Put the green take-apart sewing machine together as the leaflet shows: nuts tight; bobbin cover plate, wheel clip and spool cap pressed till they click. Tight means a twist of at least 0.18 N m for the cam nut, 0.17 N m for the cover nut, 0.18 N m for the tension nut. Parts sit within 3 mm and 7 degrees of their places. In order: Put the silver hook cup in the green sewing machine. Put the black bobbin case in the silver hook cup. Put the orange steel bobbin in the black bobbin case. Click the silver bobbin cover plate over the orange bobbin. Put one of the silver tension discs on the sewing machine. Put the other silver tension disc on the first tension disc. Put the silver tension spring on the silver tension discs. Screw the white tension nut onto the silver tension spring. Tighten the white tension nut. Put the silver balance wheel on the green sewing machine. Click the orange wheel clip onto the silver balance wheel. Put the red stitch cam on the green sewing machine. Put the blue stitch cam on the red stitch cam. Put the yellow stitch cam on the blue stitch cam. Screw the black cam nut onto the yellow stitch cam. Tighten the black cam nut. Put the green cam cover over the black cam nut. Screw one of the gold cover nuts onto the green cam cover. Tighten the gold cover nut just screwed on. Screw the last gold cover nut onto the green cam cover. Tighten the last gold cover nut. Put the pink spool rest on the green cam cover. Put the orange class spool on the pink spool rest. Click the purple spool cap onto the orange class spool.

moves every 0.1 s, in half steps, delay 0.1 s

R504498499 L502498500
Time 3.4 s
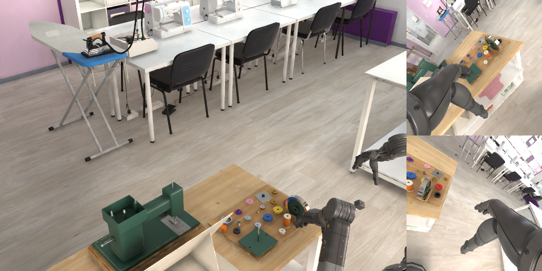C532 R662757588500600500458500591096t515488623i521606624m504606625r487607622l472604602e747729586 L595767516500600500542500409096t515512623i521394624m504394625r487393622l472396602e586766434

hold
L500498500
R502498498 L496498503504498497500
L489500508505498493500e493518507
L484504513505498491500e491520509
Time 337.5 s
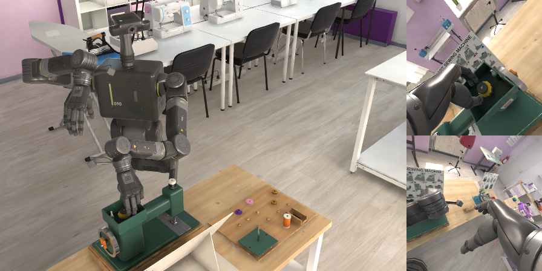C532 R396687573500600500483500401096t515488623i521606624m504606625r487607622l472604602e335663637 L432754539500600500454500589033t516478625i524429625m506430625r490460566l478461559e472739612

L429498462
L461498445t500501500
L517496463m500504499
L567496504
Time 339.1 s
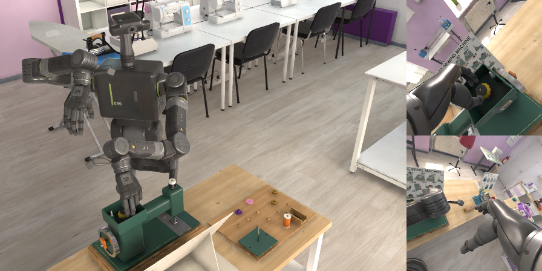C532 R396687574500600500483500401096t515488623i521606624m504606625r487607622l472604602e335663637 L431754536500600499454501589034t516479625i524429626m507431625r490460566l478461559e471737611

L486496500500470500500t500499500
L494498503500466500500
L499496504500464500500
L501496504500466500500
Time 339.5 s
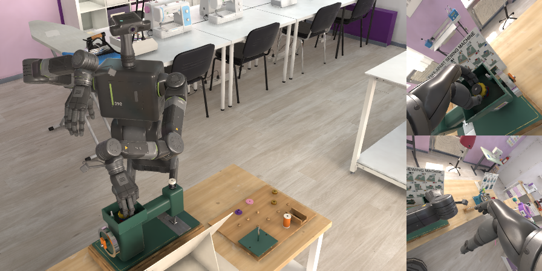C532 R396687573500600500483500401096t515488623i521606624m504606625r487607622l472604602e335663637 L428754536500600500439500579033t515477624i524429626m506429625r490460566l478461559e464735610

L500496502500466500500
L500498502500466498500
L498498502500472498500
hold
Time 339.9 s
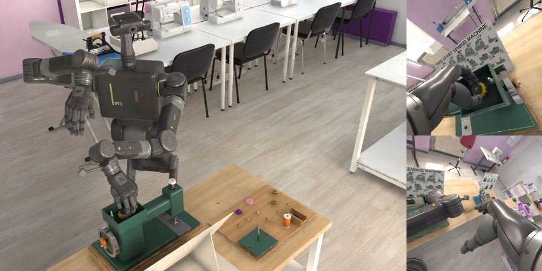C532 R396687573500600500483500401096t515488623i521606624m504606625r487607622l472604602e335663637 L428754536500600500422500563033t515477625i524429626m506429625r490460566l478461559e457731610

hold
hold
hold
hold
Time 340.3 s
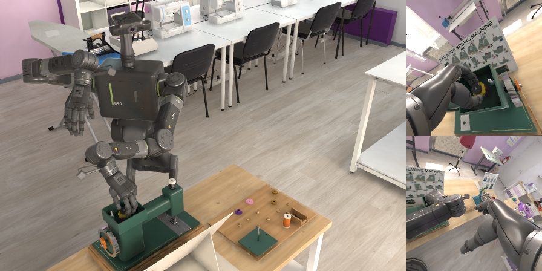C532 R396687573500600500483500401096t515488623i521606624m504606625r487607622l472604602e335663637 L428754536501600500418500558033t515477625i524429626m506429625r490460566l478461559e455730610

Lt500495500i500506500m500505500
hold
Lt500495500i500506500m500505500
Lt500495500i500501500m500505500
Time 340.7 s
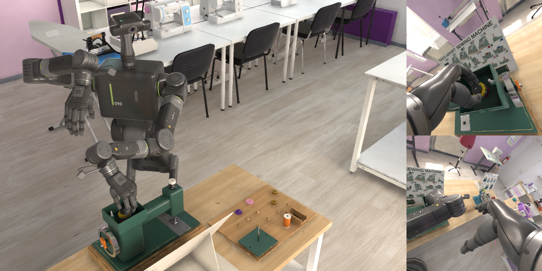C532 R396687573500600500483500401096t515488623i521606624m504606625r487607622l472604602e335663637 L428754536501600500418500558025t515473625i524433626m506433626r490460566l478461559e455730610

Lt500500499m501505500
Lt501493498i499506498m500503498r500500499
Lt502481494i498512497m500508496r500500497l501500498
Lt502476492i498514496m499510495
Lt502476492r500500497l501499497
Li498514496r500500497
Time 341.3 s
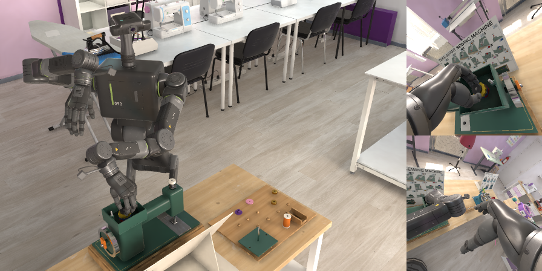C532 R396687573500600500483500401096t515488623i521606624m504606625r487607622l472604602e335663637 L428754536501600500419500558021t515471624i524435626m506436625r490460564l479461558e455730610

Lr500500497l501500498
Lr500500497l500500498
Lt503478493r500500497l500500498
hold
L500496502500512500500t503479493i499513496r500499497l500499498
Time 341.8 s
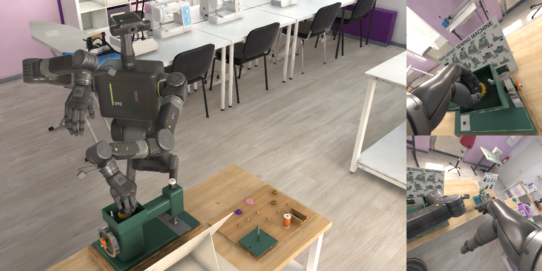C532 R396687573500600500483500401096t515488623i521606624m504606625r487607622l472604602e335663637 L428754536501600500418500558020t515471624i524435626m506436625r490460560l479460555e455730610

L500496502500526500500
L500496502500536500500
L500496502500540502500t501476491i498515495m500509496r500499499l500499498
L500496502500542502500t501473490i497516495m500510496
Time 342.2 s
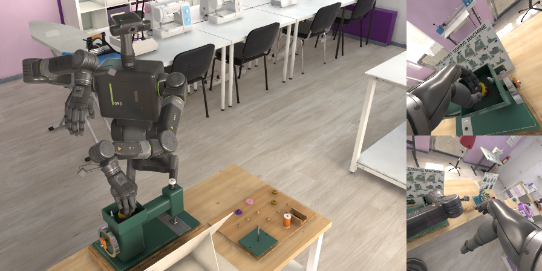C532 R396687573500600500483500401096t515488623i521606624m504606625r487607622l472604602e335663637 L428754536501600500427500569020t517471624i525434626m505437625r490459557l479459553e459733610

L498496502498542500500r499499499
L498496502498540500500t499473490r499499499
L498496502500540500500t498474490r499498499e537508502
L498496502500530500500
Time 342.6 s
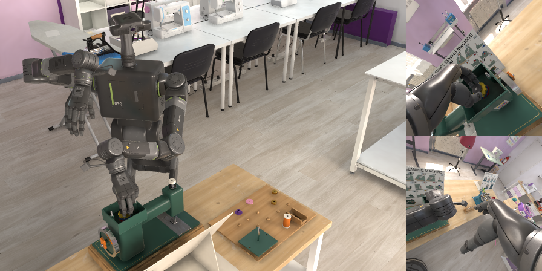C532 R396687573500600500483500401096t515488623i521606624m504606625r487607622l472604602e335663637 L428754537501600500449500586020t518470624i524434626m505437625r490458556l478458551e466737611

L498496502500522500500
L498496502500516500500t497475491m501509496
L498496502500514500500
L498496502500514500500
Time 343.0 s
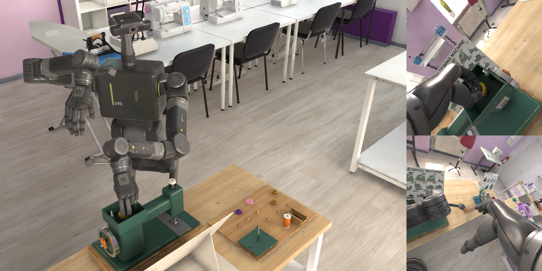C532 R396687573500600500483500401096t515488623i521606624m504606625r487607622l472604602e335663637 L428754537501600500465500594020t518470624i524434626m505437625r490457556l478458551e471737611

L498496502500514500500t496476491m501508496
L498496502500514500500
L498496502500514502500t495477492i498515495m501508497
L498496502500514500500
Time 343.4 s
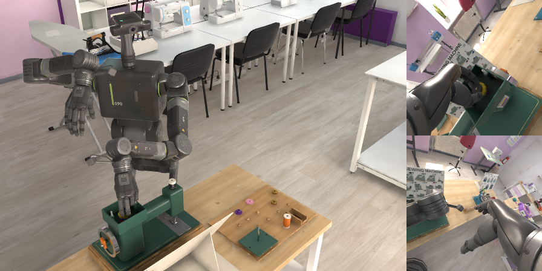C532 R396687573500600500483500401096t515488623i521606624m504606625r487607622l472604602e335663637 L428754536501600500473500596020t518470624i524434626m505437625r490457556l478458551e473738612

L498496502500516500500
L496496503500516500500t494477491
L496496503500516500500
L498498502500498500500
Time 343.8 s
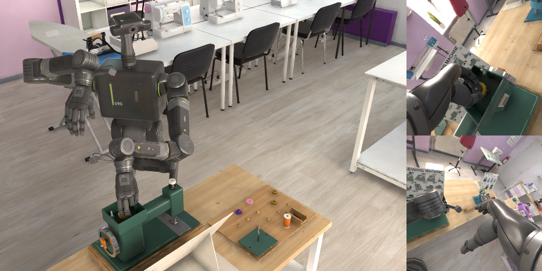C532 R396687573500600500483500401096t515488623i521606624m504606625r487607622l472604602e335663637 L428754536500600500482500598020t518471624i525435626m506437625r490457556l478458551e475738612

Lt493477492
hold
hold
hold
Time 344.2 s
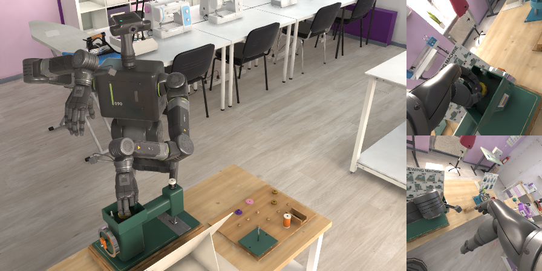C532 R396687573500600500483500401096t515488623i521606624m504606625r487607622l472604602e335663637 L428754536500600500481500598020t517471624i525435626m506437625r490457556l478458551e474738612

Lt496482494i498511497m500506498
Lt498493498i499504499m500502499
Lt500501500i500499500m500499500
Li500499500
Lt499502500i500499500m500498500
Lt499502500i500498500m500497500
Lt499505500i500495500m500494500r500500501l500500501
Lt498506500i499494499m501491500r500502504l500502504
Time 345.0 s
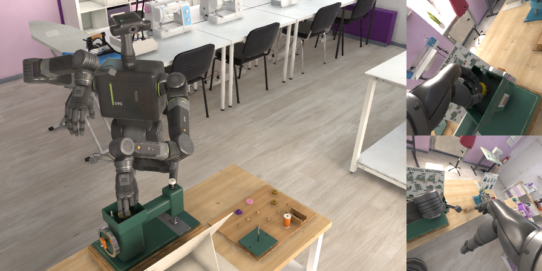C532 R396687573500600500483500401096t515488623i521606624m504606625r487607622l472604602e335663637 L428754536500600500481500598025t518474624i525432626m505435625r490457556l478458551e474738612

Li499496499r500501503l500501503
Lm501497500r500502506l501502505
Lr500500504l500500503
Lt499500500r500500504l500500503
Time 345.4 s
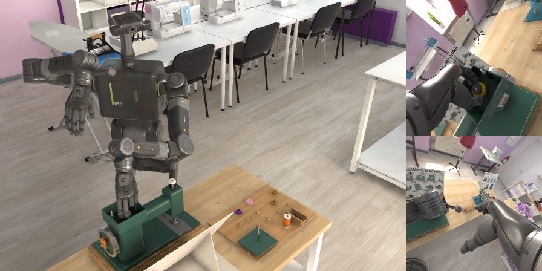C532 R396687573500600500483500401096t515488623i521606624m504606625r487607622l472604602e335663637 L428754536500600500482500598038t516479624i524427625m506426625r490459560l478460554e474738612

L500496502r500500502l500500502
Lr500500502
Lr500500502l501500501
L501492504r500500502l501500501
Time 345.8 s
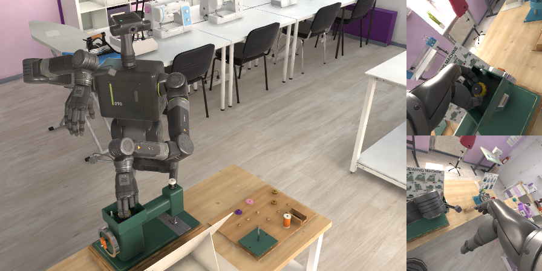C532 R396687573500600500483500401096t515488623i521606624m504606625r487607622l472604602e335663637 L428754536500600500481500598037t515479624i524427625m507427625r490459564l478460558e474738612

L501488504
L498482502r500501501
L498478502l500501501
L498476502
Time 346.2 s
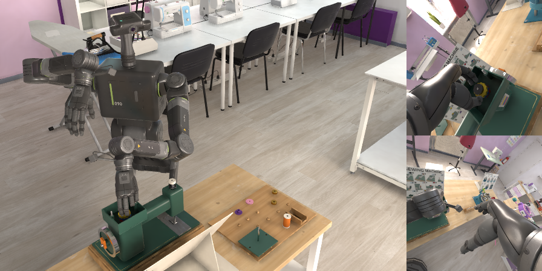C532 R396687573500600500483500401096t515488623i521606624m504606625r487607622l472604602e335663637 L428752536500600500481500598037t515479624i524427625m507427625r490459566l479460559e474738611

L500478502
L498484502
hold
hold
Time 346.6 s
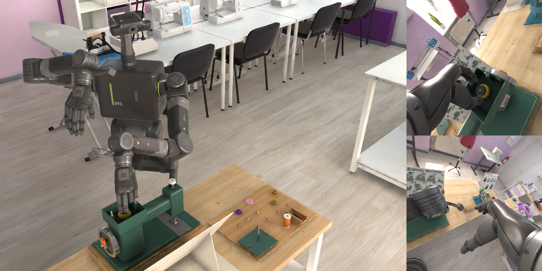C532 R396687573500600500483500401096t515488623i521606624m504606625r487607622l472604602e335663637 L428749536500600500481500598037t515479624i524427625m507427625r490460566l478461560e474736611

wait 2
Lt500501500i500499501
Lt500507501i499492502m499509495
Lt500518502i496480502m498524479
Lt500525500i495477500m499526464
Lt500525497i494478497m501519459
Lt500517496i494486496m502507474
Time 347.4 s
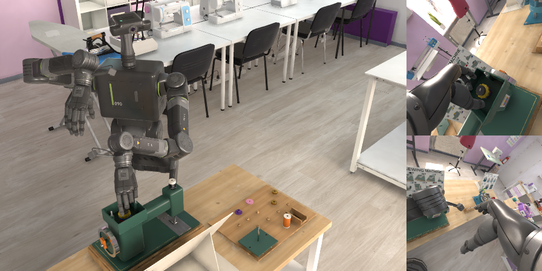C532 R396687573500600500483500401096t515488623i521606624m504606625r487607622l472604602e335663637 L428749536500600500481500598051t515495626i521408627m505449605r490460566l478461560e474736611

Lt500509498m501502485
Li498497499
Lm500500496
hold
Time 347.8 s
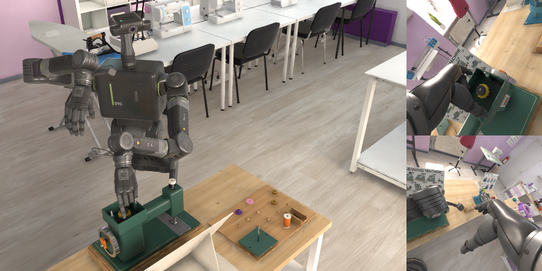C532 R396687573500600500483500401096t515488623i521606624m504606625r487607622l472604602e335663637 L428749536500600500481500598072t515512623i515395624m506456576r490460566l478461560e474736611

hold
L516490502498500500500t500496501i500504501
L534482499t500490501i500510501
L557472499496500503500t500488501i500511501
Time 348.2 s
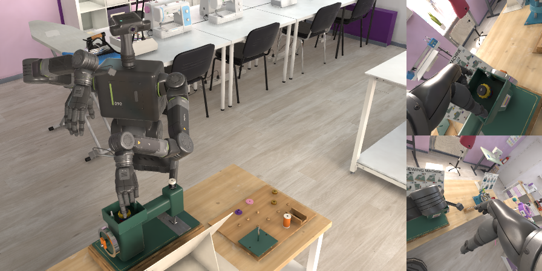C532 R396687573500600500483500401096t515488623i521606624m504606625r487607622l472604602e335663637 L430748536500600500481500598068t515510624i515397625m506456575r490460566l478461560e474736611

L569468502495500505500t500488499i500513497
L590466504491500507500t500490495i500513489
L602466508491502507500t500489488i501514483
L614468515491502507500t501488484i501511486
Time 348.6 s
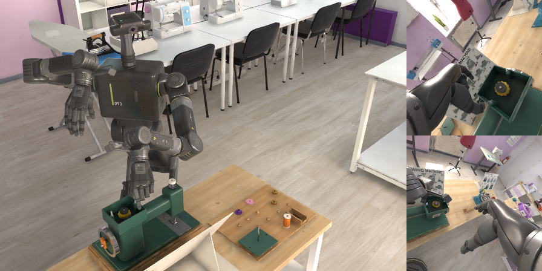C532 R396687573500600500483500401096t515488623i521606624m504606625r487607622l472604602e335663637 L445742536497600495481504598043t515494622i515416619m506456575r490460566l478461560e484736612

L616474520489502506500t501491487i501510493e593508536
L615484525489502506500t501489492i501510498e594512546
L614492529489502506500t501490497i502511500e593512554
L610502532491504505500t501489499i501505500
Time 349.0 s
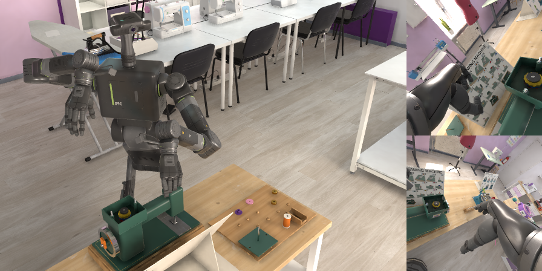C532 R396687573500600500483500401096t515488623i521606624m504606625r487607622l472604602e335663637 L468738540492599488483511598023t516481607i517429608m506456575r490460566l478461560e503739620

L611510536492504503500t501491500i501505500
L609520536494506503500t499501499i500504498m500500499r500500499l501500499
L609526538494508501500t499506500i500502500m500500499r501500500l501500500
L605536536496508499500t500502500m499500500r501500500
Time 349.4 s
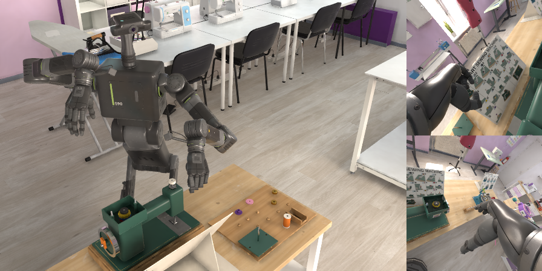C532 R396687573500600500483500401096t515488623i521606624m504606625r487607622l472604602e335663637 L490741546489598483486515598012t517473606i518436607m506456574r490460566l479461559e520742634

L601542535497510496500t501498501m500500501r500500501
L598550531499512496500t501496500r499500500
L597554527501514496500t501495500
L595558524503514493500t500494497i501506497m500500498r500500498l500500499
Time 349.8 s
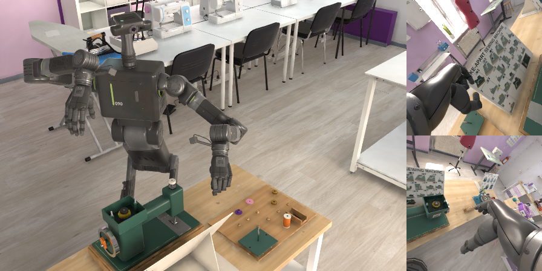C532 R396687573500600500483500401096t515488623i521606624m504606625r487607622l472604602e335663637 L511750552490598482494517598012t517473607i518435608m506457574r490460566l479461560e533742651

L592562520503514491500t500498500i500501500m500500499r501500500l500499500
L590566517505514491500t500499499i500503499r500500499
L589570513507514491500t500501501i499497501m500500501r500500501l500500501
L586574507507516491500
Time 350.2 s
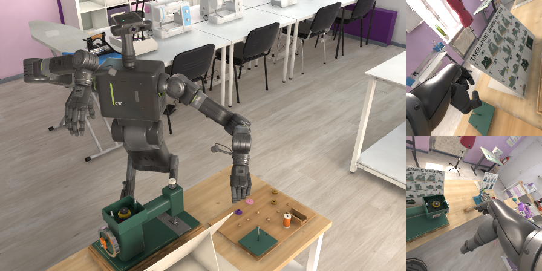C532 R396687573500600500483500401096t515488623i521606624m504606625r487607622l472604602e335663637 L530764556493599486505514599007t517470606i518438607m506457573r490460566l479460559e538741661

L583578503507516491500
L577578498505514493500
L570578495505512493500
L556576495503508493500
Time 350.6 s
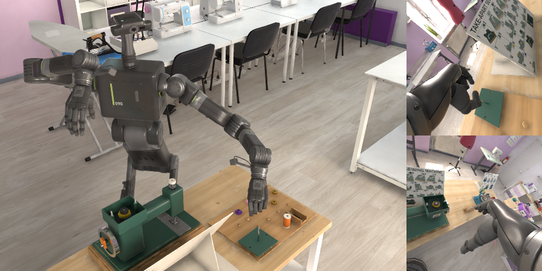C532 R396687573500600500483500401096t515488623i521606624m504606625r487607622l472604602e335663637 L547780556496600491515509598009t517470606i518436608m506457574r490460566l479461560e537742659

L542566496
L522554499501502496500
L510540498
L500520502500500498500
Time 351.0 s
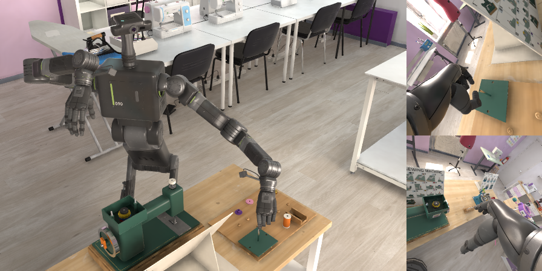C532 R396687573500600500483500401096t515488623i521606624m504606625r487607622l472604602e335663637 L555793555499600493519507598009t517470606i518436608m506457574r490460566l479461560e533744653

L498504502
hold
L498496502
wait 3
L496496503
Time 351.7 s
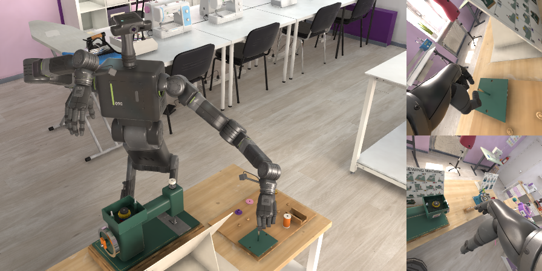C532 R396687573500600500483500401096t515488623i521606624m504606625r487607622l472604602e335663637 L555795555499600493519507598009t517470606i518436608m506457574r490460566l479461560e532745653

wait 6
L498504500
L498512500
L498520502
L498524502
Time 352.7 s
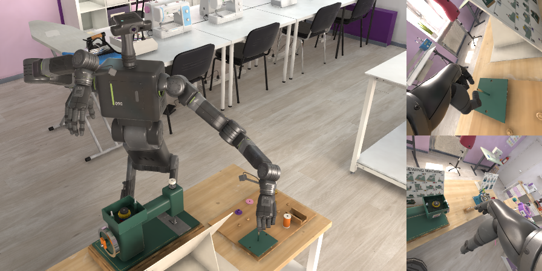C532 R396687573500600500483500401096t515488623i521606624m504606625r487607622l472604602e335663637 L555796554499600493519507598009t517470606i518436608m506457574r490460566l479461560e532745652

L498526502
L498524502
L498518502
L498512502
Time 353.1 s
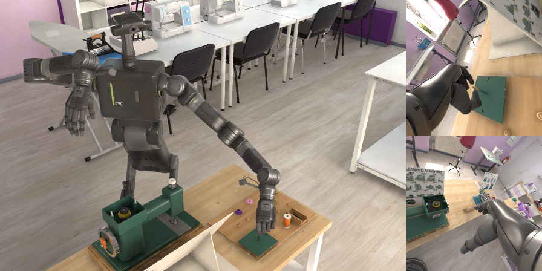C532 R396687573500600500483500401096t515488623i521606624m504606625r487607622l472604602e335663637 L555802555499600493519507598009t517470606i518436608m506457574r490460566l479461560e530747651

hold
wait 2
Lt500497500i500502500
Lt500495500i501505500
hold
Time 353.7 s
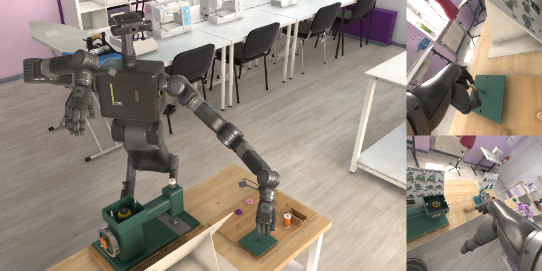C532 R396687573500600500483500401096t515488623i521606624m504606625r487607622l472604602e335663637 L555804554499600493519507598008t517470606i518436608m506457574r490460566l479461560e529747650

Li501505500
Li500505500
Lt500499500i500505500
Lt500498500i500505500
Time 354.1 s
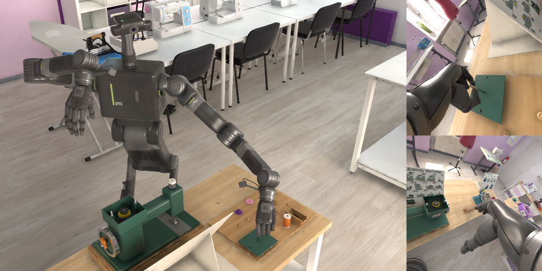C532 R396687573500600500483500401096t515488623i521606624m504606625r487607622l472604602e335663637 L555804554499600493519507598001t517465606i519442608m506457574r490460566l479461560e529747650

Lt500497500i501505500
Lt500500499i500501499
Lt501495496i501505496m500500498r500499498l500500498
Lt502490494i502509493m500500497r500500497l501500497
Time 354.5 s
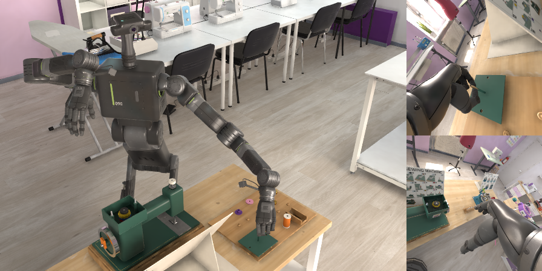C532 R396687573500600500483500401096t515488623i521606624m504606625r487607622l472604602e335663637 L555804555499600493519507598000t517464606i519446608m506457574r490460566l479461560e529747650

Lt501488493i502511493m500500497
Lt501488494i502511494m500500497r500500497l501499497
Lt501487493i502512493m500500497r500500497
Li502513492m500500497r500500497l501500498
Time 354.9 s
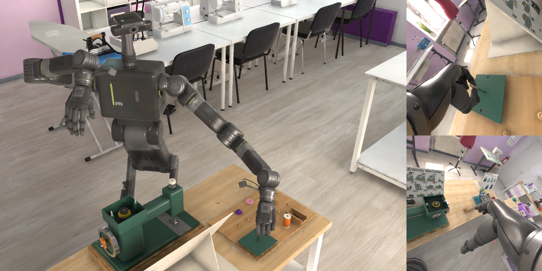C532 R396687573500600500483500401096t515488623i521606624m504606625r487607622l472604602e335663637 L555804554499600493519507598000t518463605i520447607m506456570r490460563l479460556e529747650

Lt502486492i502514491m500500497r500500497l500500498
Lt502485492m500500497l500500498
Lm500500497r500500497l500500498
L497488505t502484491i503514490m500500497r500499497l500499498
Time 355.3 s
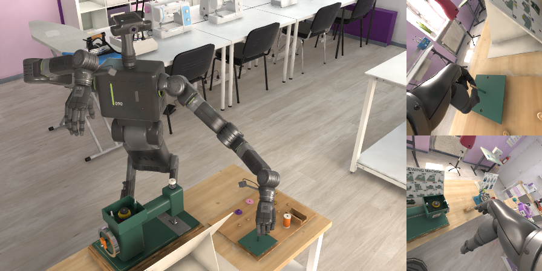C532 R396687573500600500483500401096t515488623i521606624m504606625r487607622l472604602e335663637 L555804554499600493519507598000t517463606i519448608m506456566r490460559l479460554e529747650

L497472505i503515489
L493450509t502484490m500499498l500499499
L487432518t503483489i504516488r499499499l500499499
L474418530t503482489
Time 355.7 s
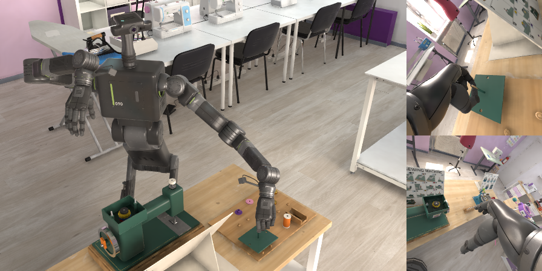C532 R397687573500600500483500401096t515488623i521606624m504606625r487607622l472604602e335663637 L554798555499600493519507598000t517463606i519447608m507456564r491459557l479459552e531746652

L463404536500500502500m500499499r499499499
L455398537501500504500r500498499
L449396536503502508500
L444398533503502510500
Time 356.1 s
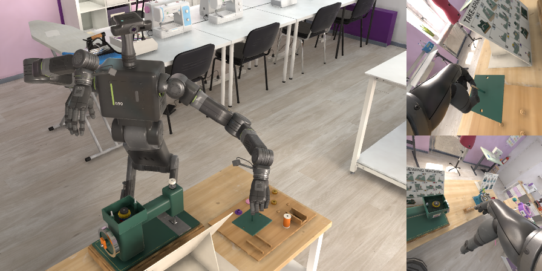C532 R396687573500600500483500401096t515488623i521606624m504606625r487607622l472604602e335663637 L547780562498600493518508598000t517462606i519447608m507455562r490457556l478458551e538742663

L442398529505502509500
L437400524505502509500
L432400519506502511500
L425404514504502512500
